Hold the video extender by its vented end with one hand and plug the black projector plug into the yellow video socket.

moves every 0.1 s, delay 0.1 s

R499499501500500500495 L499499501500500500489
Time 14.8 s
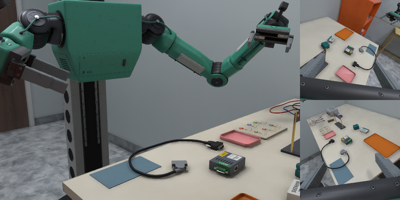C513 R456523388587544523524503403110e357549435 L595514495456538418410486542110e578551600

R504501503499499501500 L496501499501498500500
R512503505498498502489 L490505495503496500489
R523506509496497504500 L483510489506493499500
R534509512495496506484 L476515485508490499489
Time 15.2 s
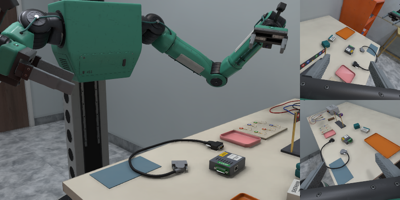C513 R461525389585547524527501404110e361549433 L591516492461542418408484536088e578551601

R541512515494495508500 L471519482509487500500
R544514516494495509494 L469521480510485500489e499503499
R545514516494494509500 L468522480510484499500e500503492
R545515516493494508500 L468522480509484499500e500504487
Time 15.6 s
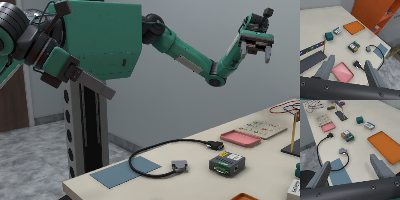C513 R480531395576560526535497406088e374547428 L579525484479554419403482513066e578552601

R545516516493493508500 L469522480509484499500e500506482
R544517516494493508500 L470523481508484499500e498509474
R544517516494493508500 L470524481508484499500e495513468
R544518516494493509500 L471525481508484499500
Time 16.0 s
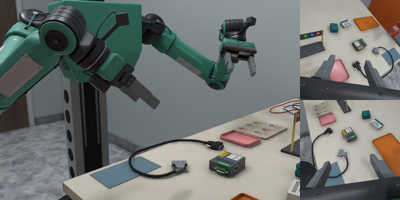C513 R499538402565571528545494411088e392545425 L566536476498564423402483488066e576556592

R543519516494493509500 L472525481507483499500
R543520516495493508500 L473527481506483498500
R541522515495493508500e547494504 L474529482506483498500
R540524515495493508500 L475530482506482498500
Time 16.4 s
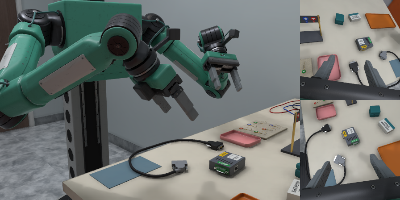C513 R518547408552580529555494417088e411542424 L555547467518571432408488463066e571563575

R539527515495493508500 L477532483505482497500e490504466
R537529515495492508500 L480534484505483497500e502490472
R534533514495492508500 L486536486504483497500e506485474
R529538513496492508500 L490538487504483497500e511479473
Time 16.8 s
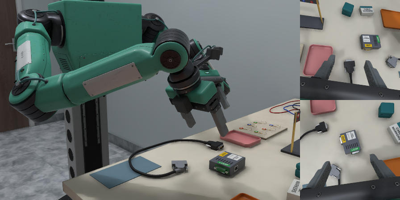C513 R534560414538588529565497424088e429539428 L546562460537574444420495440066e569562562

R520536509496493507500 L495535491503485497500e514473476
R511531507497495506500 L500528495502488497500e514474482
R504519504498497504500 L501518498501492499500e508483489
R500507502 L500507500
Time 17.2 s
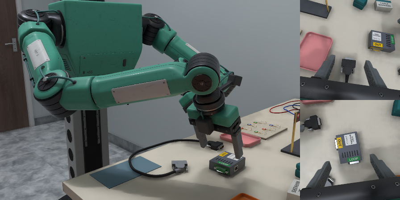C513 R540574417527592528571500430088e438538433 L546574457550574455433500426066e574552555

R499500500
hold
hold
hold
hold
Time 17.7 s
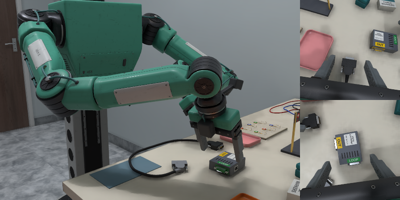C513 R541574417527592528571500430088e438538433 L546575457549574455433500426066e574552555

R498498501
L498498501
R498498501
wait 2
R500507501 L499508499e501498498
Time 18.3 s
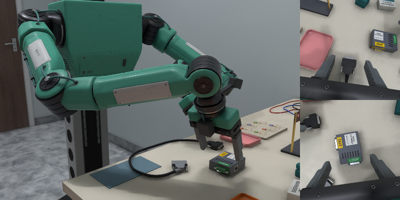C513 R540574417527592528571500430088e438538433 L545575457549574455433500426066e574552555

R500515501 L500516498e503495498
R500520502 L501521498e504494499
R501519503 L502520498e503494499
R501515503 L502515499e502495499
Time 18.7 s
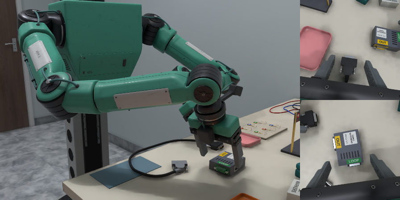C513 R541580417527592528571500430088e438541434 L546582456549574455433500426066e575550554

R500509501 L501509499500500500500e502496499
L500505500
hold
R499499501
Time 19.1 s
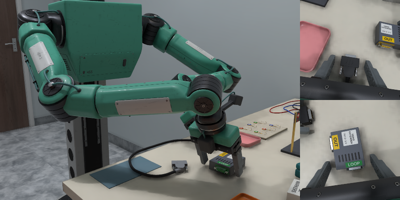C513 R541584417527592528571500430088e439542435 L546586456550574455433500426066e576549554

R499499501500500500460 L500498501500500500460
R499499501500500500460 L500499501500500500460
R499499501500500499460 L499499500500500500460
R499499501500500499490 L499499500500500500490
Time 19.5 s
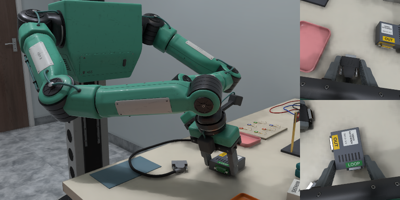C513 R541584417527592528571500430059e438542435 L547585456549574455433500426039e576549554

R499499500500500500490 L499499500500500500490
R499499500500500500490 L499499501500500500490
hold
hold
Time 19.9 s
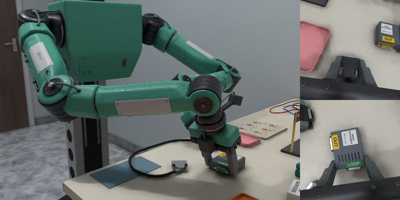C513 R541584417528592528571500430059e438542435 L547585456549574455433500426039e576549554

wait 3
R503492504500499500500
R508485508
R518484517500498500500 L499496500e502495496
R523489524500498500500 L498492500e504490495
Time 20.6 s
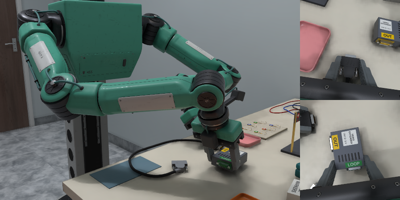C513 R545580420527592528572500431059e442539436 L546585456549574455433500426039e576548554

R523496529500498500500 L498490499499501499500e504488493
R516501528501498499500 L496490499e504488493
R506504523 L495492498e503489492
R497503515 L495495498e502491492
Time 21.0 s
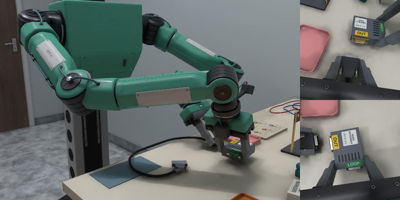C513 R552581432526592530574500433059e448540440 L545582455550574454432500426039e578543551

R495501508 L497497499e501494495
L498498500
hold
hold
